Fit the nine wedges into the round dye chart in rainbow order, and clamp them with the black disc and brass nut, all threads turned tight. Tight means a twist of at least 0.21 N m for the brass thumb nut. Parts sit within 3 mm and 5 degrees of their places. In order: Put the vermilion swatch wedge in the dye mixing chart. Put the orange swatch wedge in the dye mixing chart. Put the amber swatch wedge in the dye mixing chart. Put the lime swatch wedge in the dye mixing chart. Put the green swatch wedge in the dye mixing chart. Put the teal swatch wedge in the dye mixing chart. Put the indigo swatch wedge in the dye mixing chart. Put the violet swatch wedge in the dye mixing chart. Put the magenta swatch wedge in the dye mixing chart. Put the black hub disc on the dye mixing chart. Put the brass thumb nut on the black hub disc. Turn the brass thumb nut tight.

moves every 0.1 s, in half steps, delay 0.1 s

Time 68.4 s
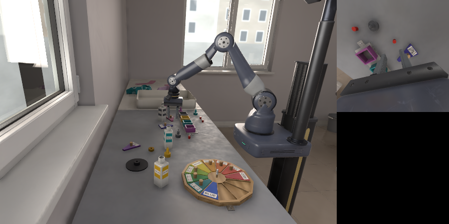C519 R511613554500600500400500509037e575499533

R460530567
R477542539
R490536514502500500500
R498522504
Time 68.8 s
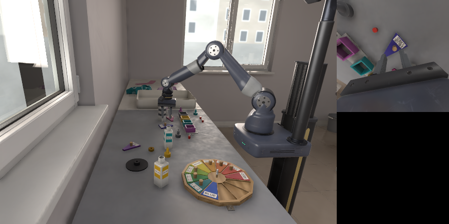C519 R503620567500600499401500512037e567509541

R500508500
R502504498
hold
hold
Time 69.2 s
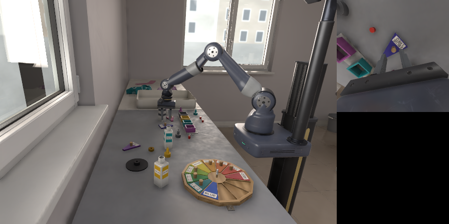C519 R503622567500600500401500512037e565511542

hold
hold
hold
R502498498
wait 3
R500516498
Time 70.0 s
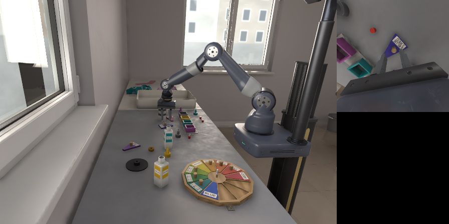C519 R503622566500600500401500512037e565511542

R498534496
R498538498
R500532500
R500524500
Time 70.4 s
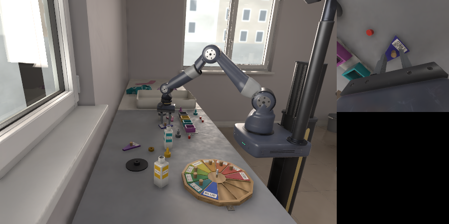C519 R502629566500600500401500512037e563515543

R502516500
hold
hold
R502500500500500502463
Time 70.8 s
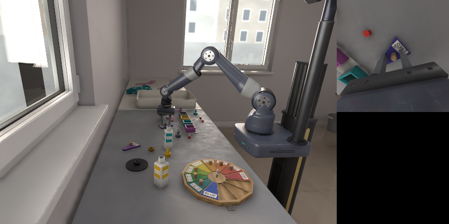C519 R502632566500600500401500512037e561517543

hold
hold
hold
R500500498500500500500
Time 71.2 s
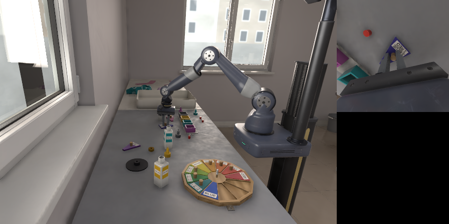C519 R502632566500600500401500512015e561516543

hold
R502500500
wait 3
R502476500
R504448496
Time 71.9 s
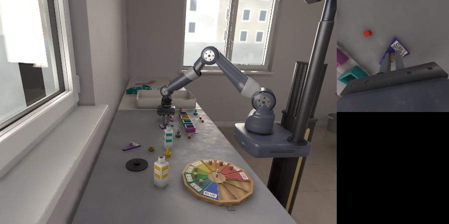C519 R502632566500600500401500512014e561517543

R517424478500496500500
R533414457500492500500
R552428433500486500500
R565448412500480500500
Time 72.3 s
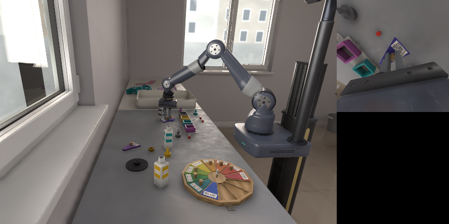C519 R506617561499600500400499509014e569506538

R569472402498476500500
R569486396498472502500
R567494392498470502500
R563498392498470500500
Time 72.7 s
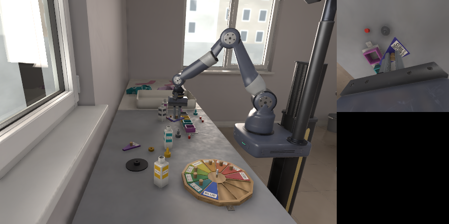C519 R520610540498600500400498491014e582493527

R559500392498470500500
R557500390498470500500
R555500386498470500500
R551500383498470502500
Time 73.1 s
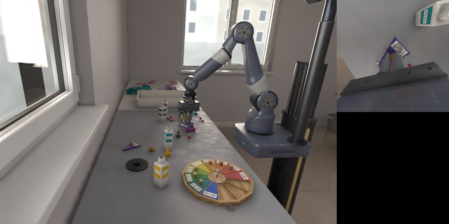C519 R534610516498600499405498468014e591487516

R547500383496470502500
R543498381496470500500
R539498381496470500500
R536498377496470500500
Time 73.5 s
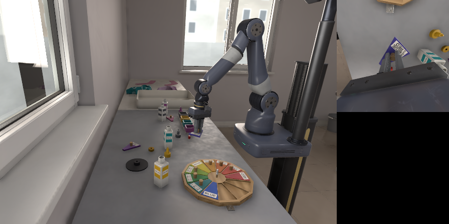C519 R545610490498600497415496447014e597485506

R532500377496470500500
R530500375498468500500
R526500375498470500500
R522498373496470500500
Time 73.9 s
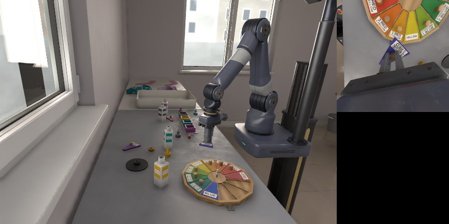C519 R552610464498600496430496429014e599486496

R520498375496470500500
R516500372496470500500
R512500370496470500500
R508504374496474500500
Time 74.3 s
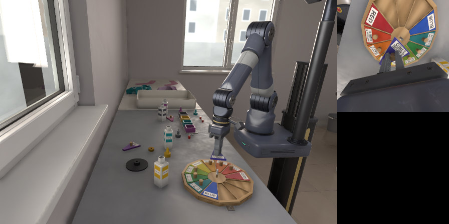C519 R557610436499600494448494415014e598491483

R505518380498480500500
R503534392498486500500
R500550428498492500500
R499558468
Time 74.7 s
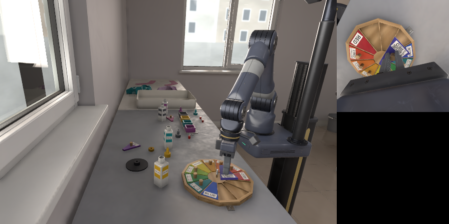C519 R559614410500600493462494408014e596500467

R498544490498500500500
R498526498
R498512502
R500506502
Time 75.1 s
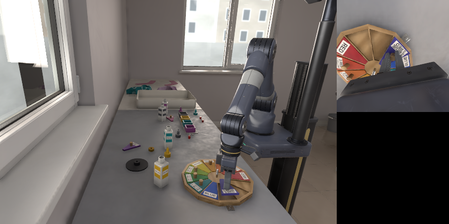C519 R559624405501600493464493407014e593507461

hold
hold
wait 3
R500498504
hold
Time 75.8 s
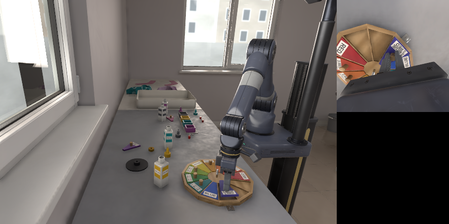C519 R559625405501600493463493407014e592507460

hold
hold
R500502502
R498506502500498500500
R496508502
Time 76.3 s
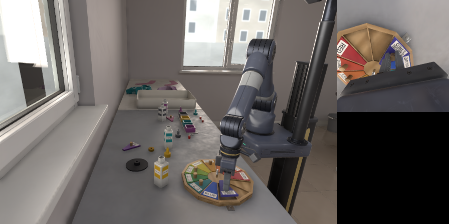C519 R558625406501600493464493407014e592507461

R498508502
R500508502
R500508504
R500506506504500500500
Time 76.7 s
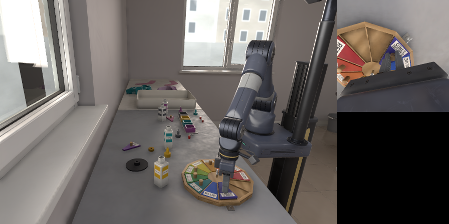C519 R558627406501600493464493407014e591509460

R500504508506500500500
R502506504508500502500
R502508504510500502500
hold
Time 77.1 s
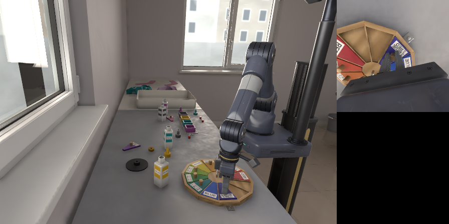C519 R558629406500600498464498407014e591510458

R500502504502500500500
R500502504
hold
R500498502
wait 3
R500498502500500500511
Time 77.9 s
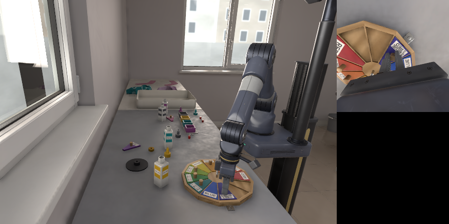C519 R558629406500600500464500407014e591511457

hold
hold
hold
R502496502500500500512
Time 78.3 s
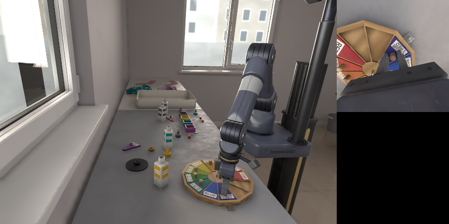C519 R557629406500600500464500407025e591511457

R502480502
R500458506
R483438520
R463426537500504502500
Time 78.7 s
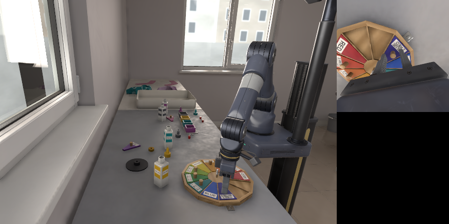C519 R557624406500600500464500407037e592509459

R436442558502508504500
R418470574502512504500
R410488581502516504500
R407496585504516506500
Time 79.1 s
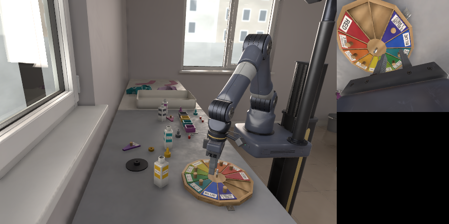C519 R545613418498600500459499409037e589503469

R407498585504516506500
R407500585504516506500
R407500585504516506500
R409498585504518506500
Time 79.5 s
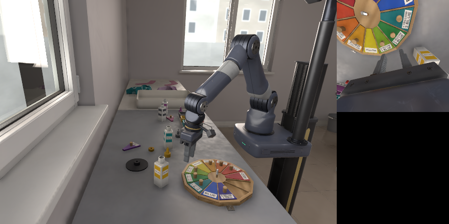C519 R524613436495600503448500415037e581504477

R409498585504518506500
R407498585504516506500
R410498583504516506500
R412498583506516506500
